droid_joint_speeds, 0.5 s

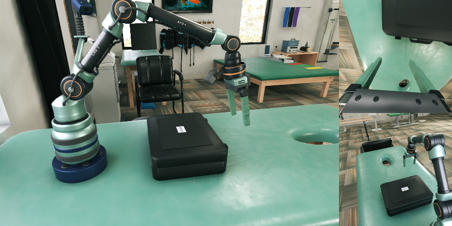R joints 9 34 78 56 -8, 539 -84 177, 22 -3 -98, 1 100 -3, 80. Camera 211 -653 451, 15 91 -38, 98 -17 -2

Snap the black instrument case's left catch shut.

[0.00, -0.19, 0.16, -0.12, 0.00, 0.00]
